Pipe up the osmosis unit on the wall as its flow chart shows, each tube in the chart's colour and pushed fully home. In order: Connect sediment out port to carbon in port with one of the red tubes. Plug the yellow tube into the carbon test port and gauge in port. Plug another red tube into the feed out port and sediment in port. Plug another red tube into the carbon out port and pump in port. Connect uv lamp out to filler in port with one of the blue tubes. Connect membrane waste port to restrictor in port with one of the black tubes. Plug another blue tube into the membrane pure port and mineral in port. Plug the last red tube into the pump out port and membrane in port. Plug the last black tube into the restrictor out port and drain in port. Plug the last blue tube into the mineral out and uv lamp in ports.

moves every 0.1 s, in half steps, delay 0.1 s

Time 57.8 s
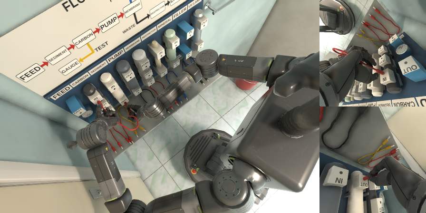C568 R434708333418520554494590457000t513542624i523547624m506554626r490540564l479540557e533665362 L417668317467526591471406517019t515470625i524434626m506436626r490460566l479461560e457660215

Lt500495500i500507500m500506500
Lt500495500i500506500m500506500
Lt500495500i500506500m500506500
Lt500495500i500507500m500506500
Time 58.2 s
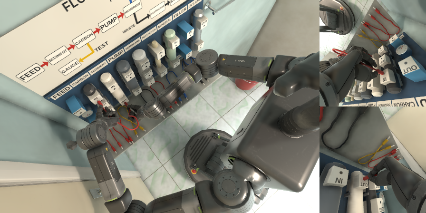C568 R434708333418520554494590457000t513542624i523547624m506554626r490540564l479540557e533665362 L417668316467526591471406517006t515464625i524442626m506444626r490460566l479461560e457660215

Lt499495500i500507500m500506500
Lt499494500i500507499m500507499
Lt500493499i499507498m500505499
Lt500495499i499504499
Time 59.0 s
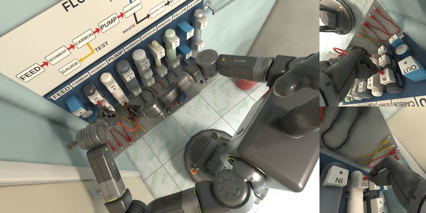C568 R434708333418520554494590457000t513542624i523547624m506554626r490540564l479540557e533665362 L416668317467526591471406516000t514456624i524456624m506453624r491460564l479461558e457660215

Lt511449458m496524482r500500497l501499498
Ll501499498
Lr499500497l500500498
Ll500500498
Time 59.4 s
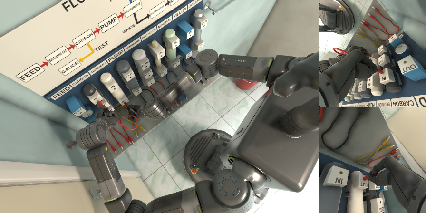C568 R434708333418520554494590457000t513542624i523547624m506554626r490540564l479540557e533665362 L416668317467526591471406516000t515454623i523456624m506455623r491460561l480460555e457660215

Lr500500497l500500498
L504498500500500500500l500500498
Lr500499498l500499498
hold
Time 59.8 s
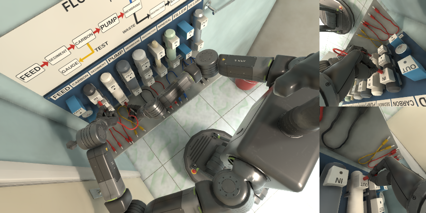C568 R434708333418520554494590457000t513542624i523547624m506554626r490540564l479540557e533665362 L416668317467525591471405516000t515454623i523456624m506455623r491460558l479460552e457660215

L503498499r499499499
Lt510450459l500499499
Lt508456469i493518489m498518487r500499500l500500501
L506500499498500499500t504481489i498502497m500502496r500501503l501501503
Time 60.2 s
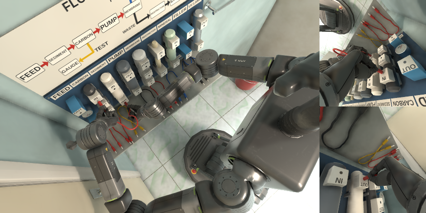C568 R434708333418520554494590457000t513542624i523547624m506554626r490540564l479540557e533665362 L416668317467525591471406516000t515454623i523456624m506455623r490459557l478459551e457660215

Lt501509500i501485502m501485502r500501506l501502507
Lt500518501i501482502m501481503l500501504
Lt500521502i501484502m500481503r500500504
L504500500t500513502i500487501m500484502r500500503l500500502
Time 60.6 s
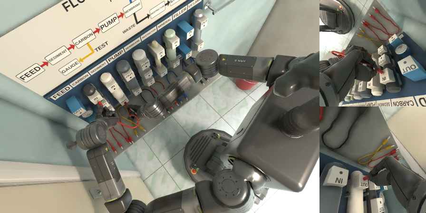C568 R434708333418520554494590457000t513542624i523547625m506554626r490540564l479540557e533665362 L416668317467526591471406516012t515468624i524444624m506439624r490460563l478460557e457660215

Lt500503500i500487501m500489501
Lt500499500i500487502r500500502
Li500498501m500503500l500500501
L502496501i500503500m500506500
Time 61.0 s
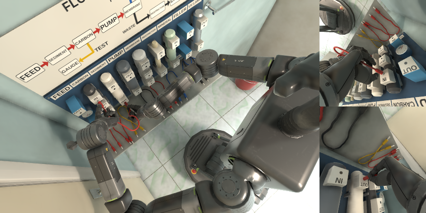C568 R434708333418520554494590457000t513542624i523547625m506554626r490540564l479540557e533665362 L417668316467526591471406517027t515471624i524431626m506428625r490460565l479460559e457660215

Li500505500m500506500
L503498499
L503498499
Lt500496500i500506500m500505500
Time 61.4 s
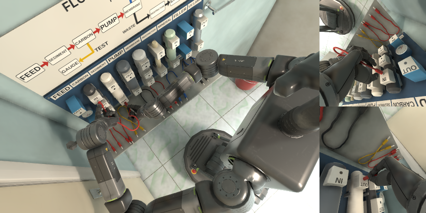C568 R434708333418520554494590457000t513542624i523547625m506554626r490540564l479540557e533665362 L416668316467526591471406517021t515471624i524435626m506435625r490460566l478460559e457660215

Li500506500m500505500
Lt500496500i500507500m500506500
Lt500496500i500507500m500506500
Lt500496500i500507500m500506500
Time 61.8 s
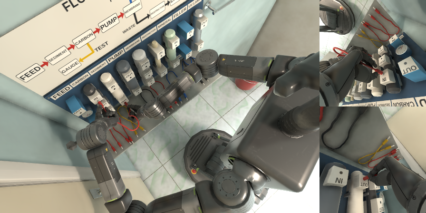C568 R434708333418520554494590457000t513542624i523547625m506554626r490540564l479540557e533665362 L416668316467526591471406517011t515467624i524442626m506441626r490460566l478460559e457660215

Lt500496500i500507499m500506499
Lt500496500i500507498m500506499
Lt500495500i500506499m500506500
Lt499500500m500506500
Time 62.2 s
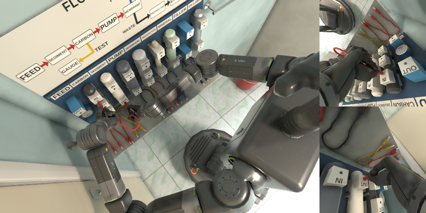C568 R434708333418520554494590457000t513542624i523547625m506554626r490540564l479540557e533665362 L416668316467526591471406517000t515463625i524451625m506446626r490460566l478460559e457660215

Lm500507499
Lt501490497i499502499m499506497
Lr500500499l501500499
Lr500500498
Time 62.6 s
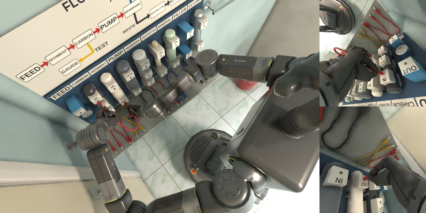C568 R434708333418520554494590457000t513542624i523547625m506554626r490540564l479540557e533665362 L416668316467526591471406517000t515463625i524453624m506448627r490460566l478460559e457660215

Li499501500
Ll500500499
hold
hold
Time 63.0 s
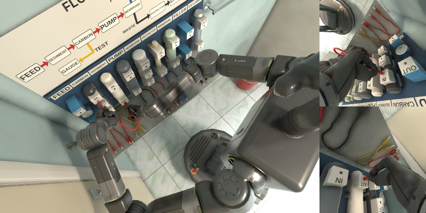C568 R434708333418520554494590457000t513542624i523547625m506554626r490540564l479540557e533665362 L416668316467526591471406516000t515462625i523453625m506448626r490459564l479460558e457660215

Lr500499499
Ll500500499
L502498504
Lr500500499
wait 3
Lt500497499i501496501m500499498r500500501l500500501
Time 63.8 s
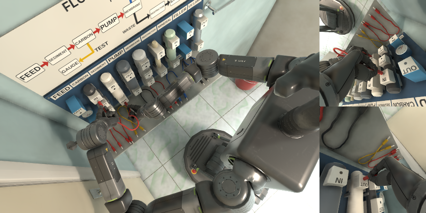C568 R434708333418520554494590457000t513542624i523547625m506554626r490540564l479540557e533665362 L416668316467526591471406517000t515462625i523453625m506448626r490459563l479460557e457660215

Lt500505500i502486503m500491499r500500502l500500502
Lt500509500i501487501m500488499l501501502
Lt500510500i500487499m500489499r500500502l500500502
L504498500t500506500i501484498m500493499l500500501
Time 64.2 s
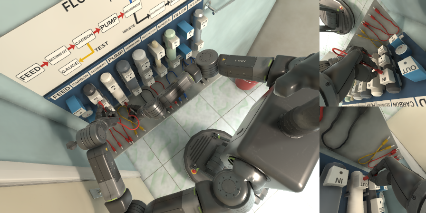C568 R434708333418520554494590457000t513542624i523547625m506554626r490540564l479540557e533665362 L416668317467526591471406516013t515469624i524443626m506437625r490459565l479461559e457660215

Li500486498l500500501
Li500495500m500500501
Li500502501
L503498502m500502500
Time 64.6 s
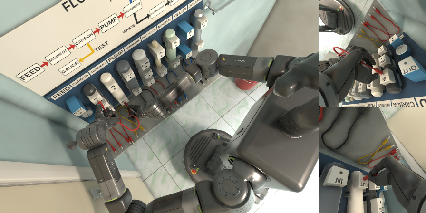C568 R434708333418520554494590457000t513542624i523547625m506554626r490540564l479540557e533665362 L416668316467526591471406517023t515471624i524432625m506434626r490459566l479461560e457660215

hold
hold
L503496502t500499500i500501500m500501500
Lt500495500i500505500m500505500
hold
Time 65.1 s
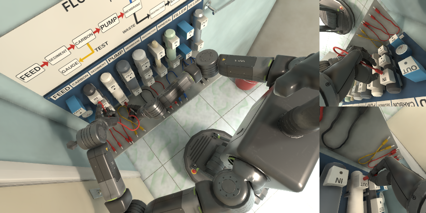C568 R434708333418520554494590457000t513542624i523547625m506554626r490540564l479540557e533665362 L417668317467526591471406517018t515470625i524436625m506437625r490459566l479461560e457660215

Lt500495500i500505500m500505500
Lt500495500i500505500m500505500
Lt500495500i500505500m500505500
Lt500495500i500505500m500505500
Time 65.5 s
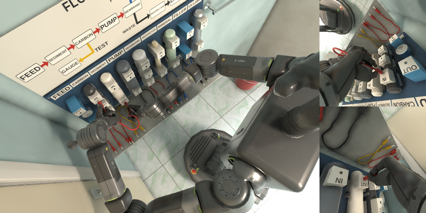C568 R434708333418520554494590457000t513542624i523547625m506554626r490540564l479540557e533665362 L417668317467526591471406517005t515464625i524443626m506443625r490459566l479461560e457660215

Lt500495500i499506500m500505500
Lt500495500i499506500m500505500
Lt500500499i500506499m500506499
Lt500500499i500501499m500507499
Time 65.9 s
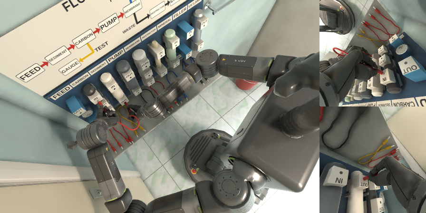C568 R434708333419520554494590457000t513542624i523547625m506554626r490540564l479540557e533665362 L417668317467526591471406517000t515461625i524448626m506447626r490459566l479461560e457660215

Lt500494498i499503498m500504498
Lt501488497i498505498m500504497r500500499l500500499
Ll500500498
Lr500500498
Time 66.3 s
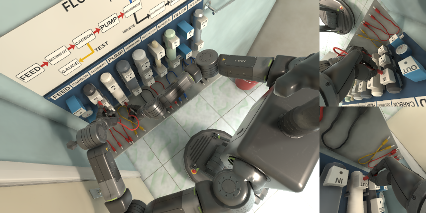C568 R434708333418520554494590457000t513542624i523547625m506554626r490540564l479540557e533665362 L417668317467526591471406516000t515461625i524449625m507447626r490459565l478461559e457660215

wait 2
L502498504
L501498506
L497498508
L495498511
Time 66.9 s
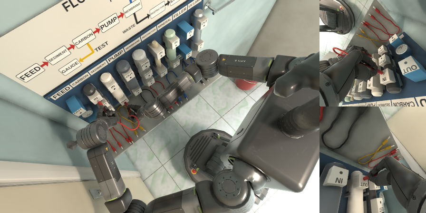C568 R434708333419520554494590457000t513542624i523547625m506554626r490540564l479540557e533665362 L416668317467526591471406517000t515460625i524449626m507447626r491459564l478461558e457660216

R501498503 L494498513
L494498513
hold
Ri500499499 L497498512
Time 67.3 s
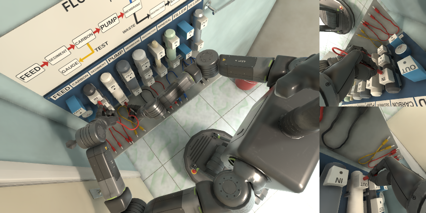C568 R434708333419520554494590457000t513542624i523547625m506554626r490540564l479540557e533665362 L416668317467526591471406517000t514460625i524449625m507447626r491459564l478461558e457660217

Rr500500499
Rl500500499
Rm499493497
Rt502508497
hold
Rm500493497
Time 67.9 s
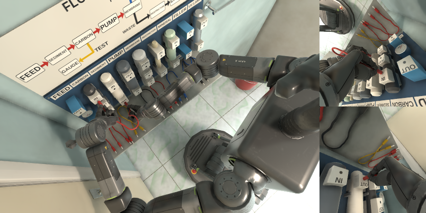C568 R434708333419520554494590457000t513542624i523546624m506553626r490540563l479540557e533665362 L416668317467526591471406517000t514459624i524449625m507446626r491459564l478461558e457660217

L495498511
hold
L492498514
L489498517
L486496522
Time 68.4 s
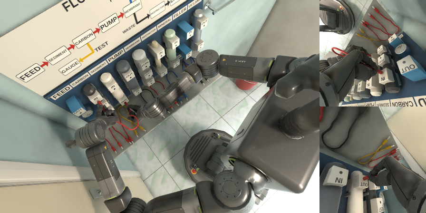C568 R434708333419520554494590457000t513542624i523546624m506553626r490540563l479540557e533665362 L415668318467526591471406517000t514459624i524449625m507446626r491459564l478461558e456660218

Rt503510497i499499500m500492497 L484498525
Rt503511496i499498499 L482498529
Rt503512496m499491496 L482498529
Rt502513495i499496498 L482498529
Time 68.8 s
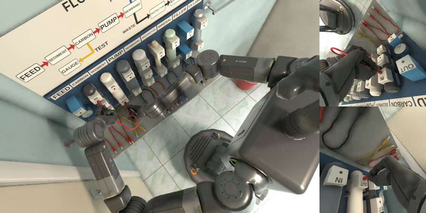C568 R435707332419520554494590457000t514542624i523547625m507554627r490540563l479540557e533665362 L415668318468527591470406517000t514458624i524448626m507445626r491459564l478461558e456660219

Rt503514495m498490495
Rt503515494i499496498m499489494r500501499
Rt503516494i498496498
Rt504517493i498495498m500489494
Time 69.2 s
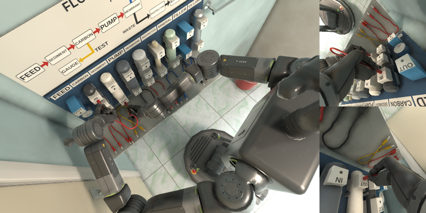C568 R435707333419520555494590457000t513543624i523547624m506553627r490541562l479540556e533665362 L414668319468527591470406517000t514458624i524448626m507445626r491459564l478461558e456660220

Rt504518493m499488494l500500499
Rt504519493i498494498
Rt504519492i498494497
R501500503t504511495i499500499m500494495r500500501l500500501 L491500518
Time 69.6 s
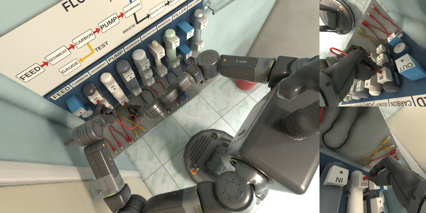C568 R435707333419520555493590457000t513543624i523546624m506553627r490541562l478540556e533665362 L414668319468527591470406518000t514458624i524448626m507445626r491459564l478461558e456660220

R502498501t503496499i501512501m501505498r500500502l500500502 L495500511l501499499
R503498499t502485500i501518501m501512499 L501498506r499500499
R505498496t502483501i502519501m500513499r500500502l500500502 L504498500t502493498m499506498
R506500494i501518501m500511499r500500503 L504498500t501498499i499501500m499502499r499500500
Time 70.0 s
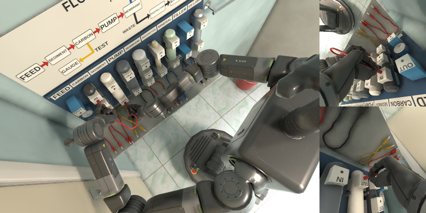C568 R435707333419520555493590457001t514540623i523553624m506559626r490541563l478540557e533665363 L414668319467527591471406517000t514458624i524448626m507446626r490459563l479460557e456660219

R514502490t500495501i500515502m500509500r500499503 Lt501508500i501492500m500494499r500500502l500500502
R535502477i500507501l501500501 Lt501514500i501485500m500488499l500501502
R557500465i500498500m500499500l501499501 Lt501514500i501484500m500488499r500500502l500500502
R585502440i500495500m500497500 L507500497i500487500m500489501r500500502l500500501
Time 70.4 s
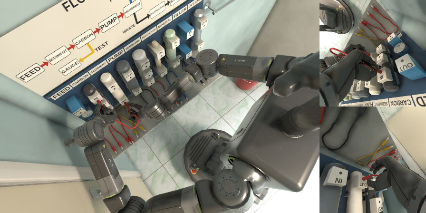C568 R438707330419521554494590457029t515527625i524571625m506570625r490540567l479540559e534666364 L414667319467526591471406516013t515467624i525440625m506439625r490459565l479461559e456660218

R604500416497502501500t500502499i500498500m500498500 L506498490i499496500m500496501
R611500402484508499500m500501500r500500499e505530484 L514496466t500501501i499501500m500500501
R605498403468518499500t500507499i500499500m500499500r500500498l500500499e505538477 L527496439m500501500
R597504417446530497500t500500501i500498500r500500499l499500500e515552479 L546496404t500499500
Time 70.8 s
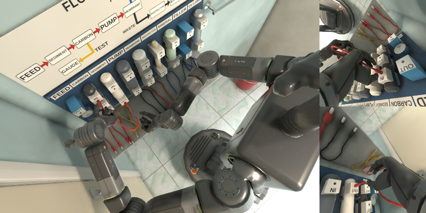C568 R454708317419522555493589454024t515529624i524568625m506568625r490540567l479539559e536670363 L415668317467526591471406517026t515473624i524432625m506433626r490459566l478461559e457660216

R591512434430540494500t501500500i500499500m500499500l500500501e524550496 L559496383498500496500t500498500i500502500m500502500
R583526465416550487500t500504498i499496499m500497499r500500499l500500499e539546520 L567496377493496484500t501494499m500503499r500500499
R577536489408556480500t500499500i500498500m500498500r500500501l501500500e563558535 L571504386489492469500t500499500m500502500r500501500
R567544518404562473500e588576541 L570530411480484450500
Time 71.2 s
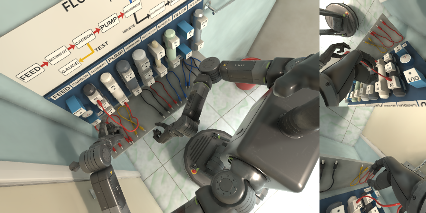C568 R472711304434549557482563425020t516531624i524566625m506566625r490540565l479539559e540679362 L424668296467528590468407517021t515471624i524435625m506435625r490459566l478461559e466654194

R559546534405564467500m500500501l500500501e603582536 L565562437470478434500
R553546543413562462500e601572530 L559600466462466422500
R549542542422558458500e595558522 L552626485459456415500
R545536538434550459500e582548511 L551644501458444412500
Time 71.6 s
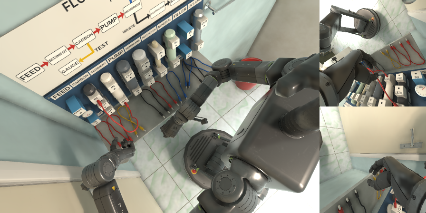C568 R485721307468589534455517412021t515529624i524565625m506565625r490540566l479539560e558693370 L437679282471555578433430524021t515471624i524435625m506435626r490460566l478461559e470650187

R538528531447540464500e568542497 L554644508460438416500
R529518521467528474500 L554638515463434420500
R519510512482516484500 L547624522467434428500
L525610544464436440500
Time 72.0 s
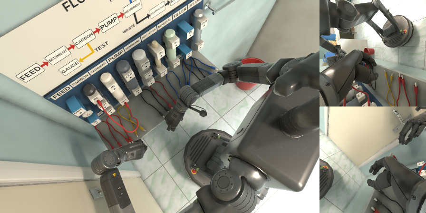C568 R494728312498600502433500426021t515529624i524565625m506565625r490540566l479539560e573701371 L448710282488587548401488497021t515471624i524435625m506435626r490460566l478461559e467664197

L499596563461444452500
L466574588460458470500
L445552600460472485500
L434530605463484498500
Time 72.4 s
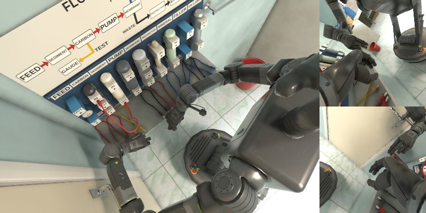C568 R495729312500600500432500427021t515529624i524565625m506565625r490540566l479539560e573701371 L449727291502597526407511466021t515471624i524435625m506435626r490460566l478461559e464674210

L433516595466492505500
L443508575474496507500
L457502553481498507500
L475500529
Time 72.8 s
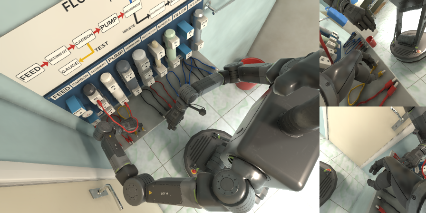C568 R494729313500600500432500427021t515529624i524565625m506565625r490540566l479539560e573701371 L435733309502600502410503457021t515471624i524435625m506435626r490460566l478461559e459673245

hold
R503498499
L503496499
L503496499499500502500
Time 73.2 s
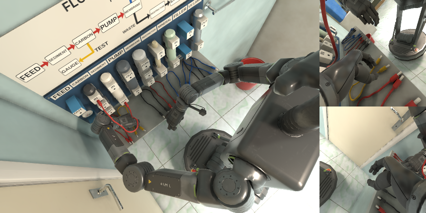C568 R494729312500600500432500427021t515529624i524565625m506565625r490540566l479539560e573701371 L433733312500600500410500457021t515471624i524435625m506435626r490460566l478461559e459672248

hold
hold
hold
L505498496500494500500
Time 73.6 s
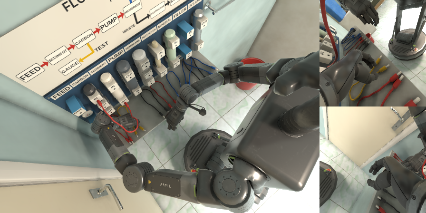C568 R494729313500600500432500427021t515529624i524565625m506565625r490540566l479539560e573701371 L433733312500600499410500457021t515471624i524435625m506435626r490460566l478461559e458672248

L507500493502488501500
L510510487502482501500
L510518487502482501500
L509526489500486500500
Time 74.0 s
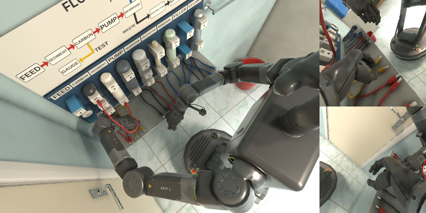C568 R494729313500600500432500427021t515529624i524565625m506565625r490540566l479539560e573701371 L434735310499600500414499448021t515471624i524435625m506435626r490460566l478461559e459674242

L507526497
L508518503
L516510508
L536502518500500500500
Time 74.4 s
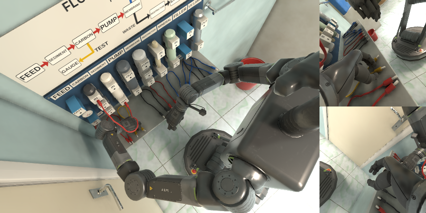C568 R494729313500600500432500427021t515529624i524565625m506565625r490540566l479539560e573701371 L435739310500600500416500446021t515471624i524435625m506435626r490460566l478461559e460676241

L555498529
L566498534
L563496535
L546492524
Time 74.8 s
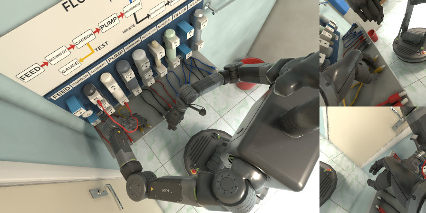C568 R495729313500600500432500427021t515529624i524565625m506565625r490540566l479539560e573701371 L446739315500600500416500446021t515472624i524435625m506436625r490460566l478461559e461679240

L525484513
L508474505500494500500
L503468507500488500500
L503470511500478500500
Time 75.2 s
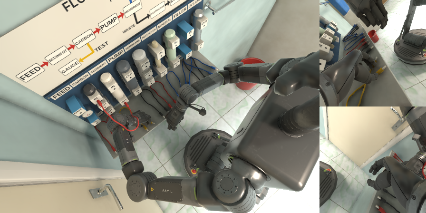C568 R494729313500600500432500427021t515529624i524565625m506565625r490540566l479539560e573701371 L449735317500600500418499443021t515472624i524435625m506436626r490460566l478461559e461678239

L505478515500472500500
L507488516500470500500
L505494515502474501500
L504496509502482501500
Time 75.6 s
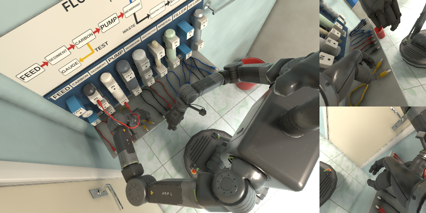C568 R494729313500600500432500427021t515529624i524565625m506565625r490540566l479539560e573701371 L449733320500600500430499429021t515472624i524435625m506436626r490460566l478460559e461678236

L504498505
hold
hold
hold
L507496500500500500500
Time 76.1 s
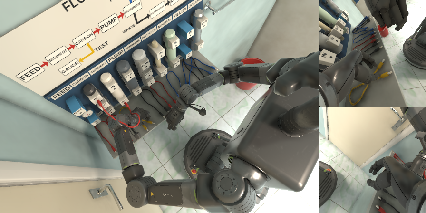C568 R494729313500600500432500427021t515529624i524565625m506565625r490540566l479539560e573701371 L449733321500600500432500426021t515472624i524435625m506436626r490460566l478460559e461678235

L512496500500498500500
L520498503500496500500
L523500505500494500500
L526504504500494500500
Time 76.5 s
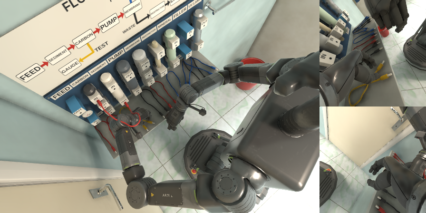C568 R494729313500600500432500427021t515529624i524565625m506565625r490540566l479539560e573701371 L452733321500600500434500425021t515472624i524435625m506436626r490460566l478460559e461679234

L521510504500494500500
L518520502500496500500
L511528502
L506528501
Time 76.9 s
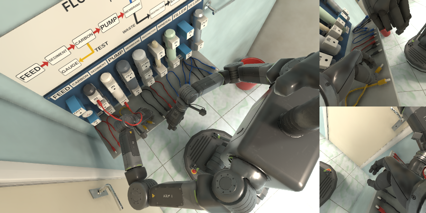C568 R494729313500600500432500427021t515529624i524565625m506565625r490540566l479539560e573701371 L455737322500600500436500423021t515472624i524435625m506436626r490460566l478460559e462681233

L503524502
L504516500
hold
L503500499
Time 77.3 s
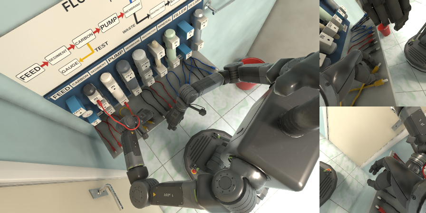C568 R494729313500600500432500427021t515529624i524565625m506565625r490540566l479539560e573701371 L455740322500600500436500423021t515472624i524435625m506436626r490460566l478460559e463682234

hold
hold
L502498501500498500500
hold
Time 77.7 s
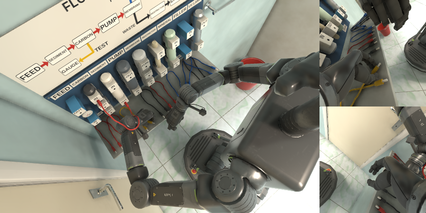C568 R494729313500600500432500427021t515529624i524565625m506565625r490540566l479539560e573701371 L455740322500600500436500423021t515471624i524435625m506436626r490460566l478460559e463682234

hold
L503496499t500499500
hold
Lt500497500i500503500m500503500
L502496501t500495500i500505500m500506500
Lt500495500i500505500
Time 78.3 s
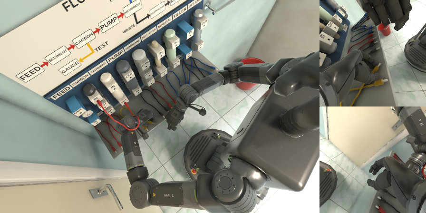C568 R494729313500600500432500427021t515529624i524565625m506565625r490540566l479539560e573701371 L455740322500600500437500422016t515469625i524437626m506438626r490460566l478460559e463682234

Lt500500499i500501500m500506500
Lt500501500m500506500
Lm500506500
Lm500504499
